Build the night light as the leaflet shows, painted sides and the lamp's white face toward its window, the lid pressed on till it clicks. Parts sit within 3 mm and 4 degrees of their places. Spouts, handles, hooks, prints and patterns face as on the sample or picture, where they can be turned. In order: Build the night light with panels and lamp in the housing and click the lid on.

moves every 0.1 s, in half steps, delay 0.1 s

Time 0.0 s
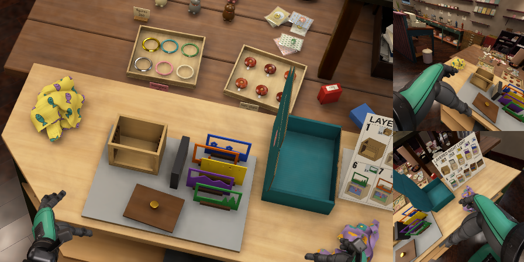C556 R610847401448565555584531544096t515488623i521606624m504606625r487607622l472604602e675840314 L459850419555564553562510422096t515512623i521394624m504394625r487393622l472396602e435901345

hold
B503499496
B510497487
B520494474
B528492463
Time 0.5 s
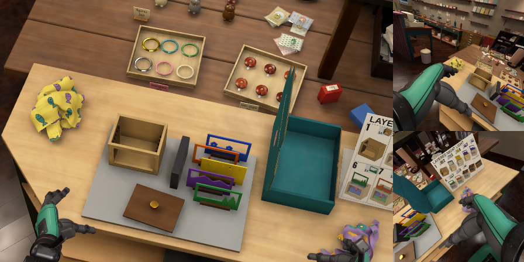C556 R613846401449565557586531542096t515488623i521606624m504606625r487607622l472604602e676840313 L462850423557564552560510421096t515512623i521394624m504394625r487393622l472396602e436901348

B534490455
B536489452
L501498498 B535489453
B530490459
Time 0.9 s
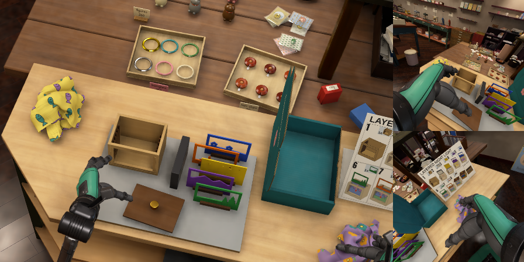C556 R633847406457565563590531530096t515488623i521606624m504606625r487607622l472604602e683840310 L487850447563564543549510414096t515512623i521394624m504394625r487393622l472396602e449901374

B523493468
B514496481
hold
hold
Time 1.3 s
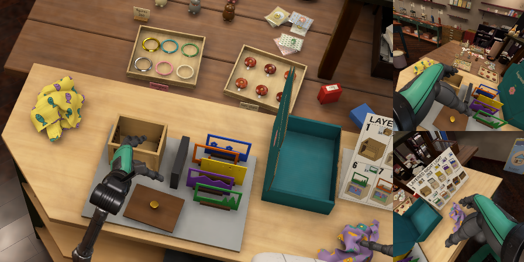C556 R646847407462565566592531523096t515488623i521606624m504606625r487607622l472604602e688840307 L503850460566565538542510410096t515512623i521394624m504394625r487393622l472396602e461901393

hold
hold
hold
R502500501
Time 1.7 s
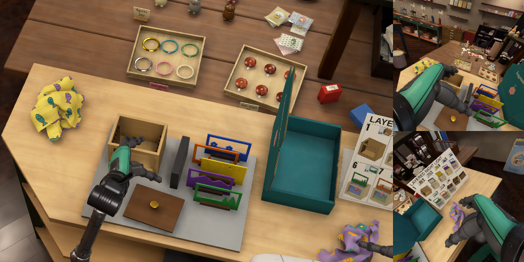C556 R645847406462565566592531523096t515488623i521606624m504606625r487607622l472604602e688840307 L502850459566564538542510410096t515512623i521394624m504394625r487393622l472396602e461901393

hold
hold
hold
hold
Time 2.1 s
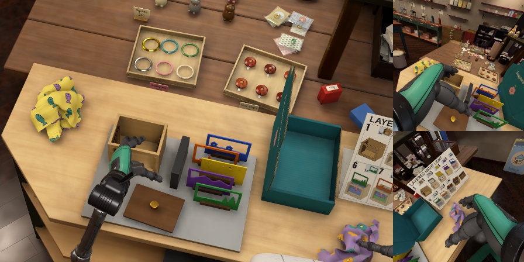C556 R645847406462565566592531523096t515488623i521606624m504606625r487607622l472604602e688840307 L502850459566564538542510410096t515512623i521394624m504394625r487393622l472396602e461901393

hold
Li499500500m500504500
Li498500500m500524497r500516501l500505502
Li496500500m501551480r500543492l502529507
Li495500500m502556456r502563465l506558492
Lm502536456r503550448l507560464
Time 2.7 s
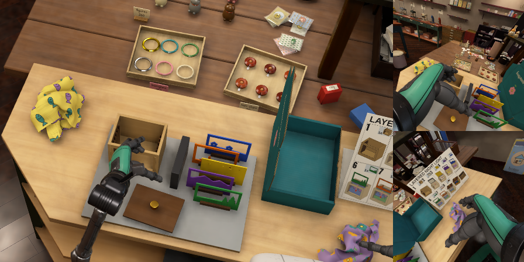C556 R645847406462565566592531523096t515488623i521606624m504606625r487607622l472604602e688840307 L502850459566564538542510410084t515512623i518395624m505432616r487423619l473413608e461901393

Lm501514471r503524456l505535455
Ll501509465
Lm500501495l500500488
Lt500499500i500502500r500500496l500500494
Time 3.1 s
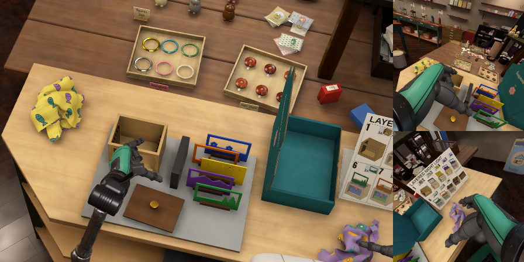C556 R645847406462565566592531523096t515488623i521606624m504606625r487607622l472604602e688840307 L502850459566564538542510410071t515512623i515396624m506456578r491460570l478461563e461901393

L512502512501506503500t500493501i500507501
L526504526504514506500t500488501i500512500l500499497
L544508545505522509500t500485501i500508499
L556512557506530511500t500487500
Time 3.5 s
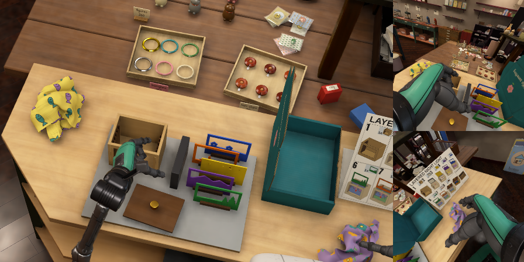C556 R645847406462565566592531523096t515488623i521606624m504606625r487607622l472604602e688840307 L507851464567566534534513407053t515501624i515409626m506456575r490460566l478461559e461899394

L561514556508534512500t500487500i500506499
L559514551510534513500t500486500i500511500
L555512545512534514500t500487500i500514500
L553514540510534513500t500490500i500513500
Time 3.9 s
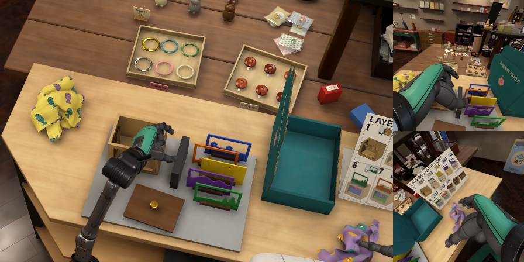C556 R645847406462565566592531523096t515488623i521606624m504606625r487607622l472604602e688840307 L518854473567571522511520403035t515487624i515417625m506456575r490460566l478461559e461896398

L550516536510534513500i500507500m500500499r500500499
L548516531510534513500t500503500i499500500
L543516527510534513500t500499500i500502500
L540516524510534513500t501490498i501512498m500500499
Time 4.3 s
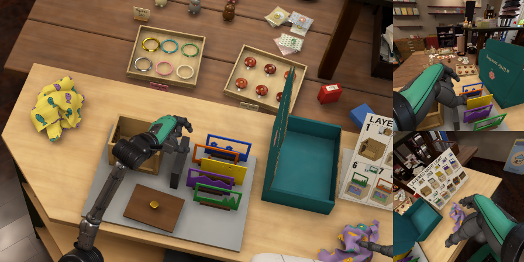C556 R645847406462565566592531523096t515488623i521606624m504606625r487607622l472604602e688840307 L528857480564576510484526405026t515482624i515425625m506456574r490460566l478461559e461890402

L537518520510536513500t500499500i500501500m500500501
L533518519510536513500t500496500i500503500m500500501
L530518515510534513500t499503501i499495501
L527520514510534513500
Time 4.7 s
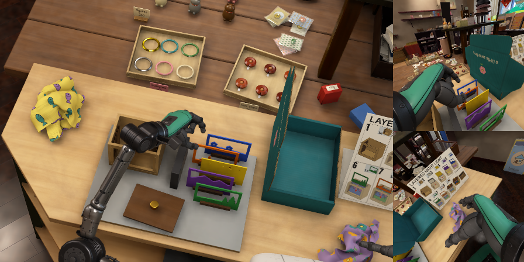C556 R645847406462565566592531523096t515488623i521606624m504606625r487607622l472604602e688840307 L536861484558581499458529414019t515478624i516430625m506456574r491460566l478461559e462883407

L523522512510534513500
L519522511509534515500t500501500
L518522510509534515500
L516522509510534513500
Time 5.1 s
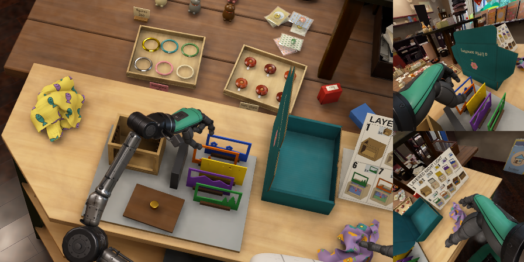C556 R645847406462565566592531523096t515488623i521606624m504606625r487607622l472604602e688840307 L540866486548587492435529429021t515478624i515428625m506456574r491460566l478461559e464876411

L511522509508534512500
L508522508507536514500
L503522508509536515500
L501524509510534513500
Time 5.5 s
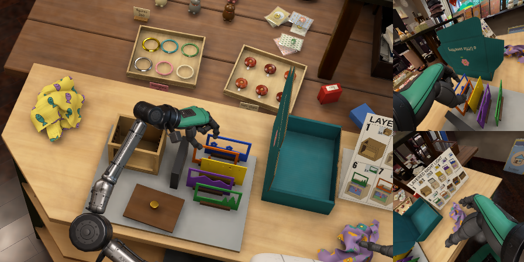C556 R645847406462565566592531523096t515488623i521606624m504606625r487607622l472604602e688840307 L542871488537592486417525450021t515479624i515428625m506456575r491460566l478461559e468868416

L499522508510534513500e525478528
L496524509509534515500
L493524510509536515500
L491522511509536515500
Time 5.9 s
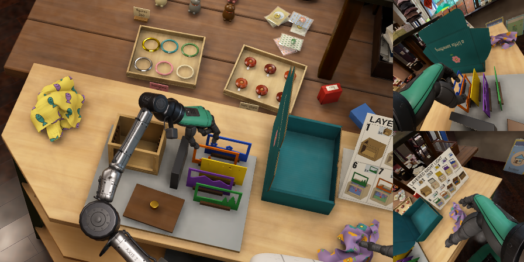C556 R645847406462565566592531523096t515488623i521606624m504606625r487607622l472604602e688840307 L541876490524596484405519474021t515479624i515428625m506456575r491460566l478461559e473862421

L489522511510534513500
L486522513510534513500
L483522514509534515500
L482522516509534515500
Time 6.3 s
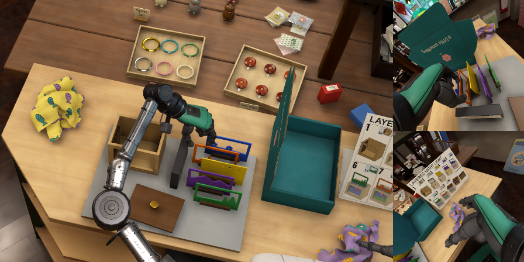C556 R645847406462565566592531523096t515488623i521606624m504606625r487607622l472604602e688840307 L537881493511599487401511500021t515479624i515428625m506456575r491460566l478461559e480858427

L483520514507532514500
L484518513506528511500
L490510509505520509500
L494506504
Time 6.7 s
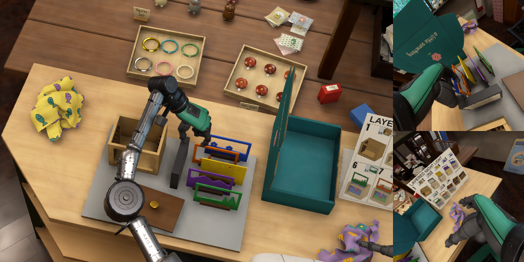C556 R645847406462565566592531523096t515488623i521606624m504606625r487607622l472604602e688840307 L534886496500600490402502522021t515479624i515428625m506456575r491460566l478461559e487855432

L498500499501504503500
L498500499
hold
hold
L500500500
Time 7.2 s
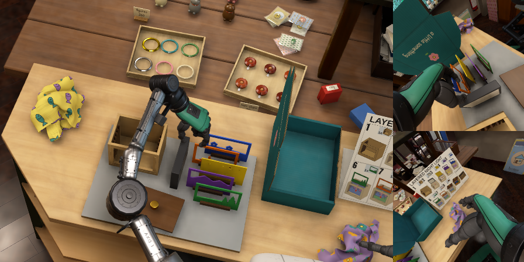C556 R645847406462565566592531523096t515488623i521606624m504606625r487607622l472604602e688840307 L533886496498600491403500525021t515479624i515428625m506456575r491460566l478461559e489855433

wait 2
L486504492510500498500
L474510485520498493500
L462516477528498490500
L462518477529498488500
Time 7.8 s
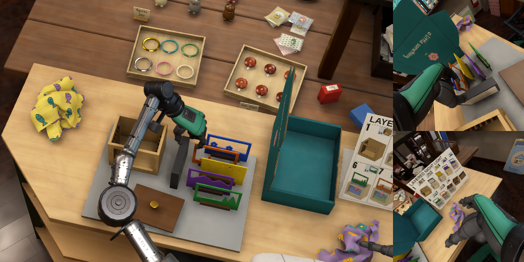C556 R645847406462565566592531523096t515488623i521606624m504606625r487607622l472604602e688840307 L530888495501600501403500524021t515479624i515428625m506456575r491460566l478461559e483857429

L470524478528498490500
L481528483523498492500
L488530486518498494500
L494528489515500496500
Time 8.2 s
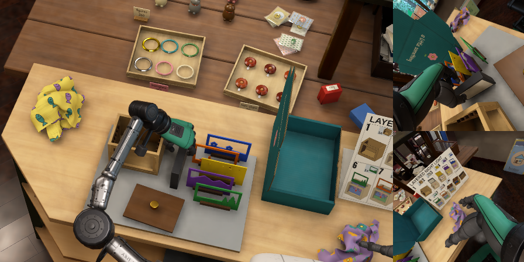C556 R645847406462565566592531523096t515488623i521606624m504606625r487607622l472604602e688840307 L525893491507598520403502523021t515479624i515428625m506456575r491460566l478461559e470868418

L499516493
hold
L500500500
Lt500495500i500505500
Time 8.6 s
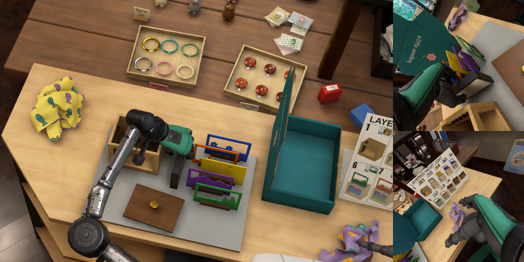C556 R645847406462565566592531523096t515488623i521606624m504606625r487607622l472604602e688840307 L524896490509597525403503523021t515479624i515428625m506456575r491460566l478461559e467872415

hold
Lt500495500
Lt500496500i500505500
Lt500496500i500505500
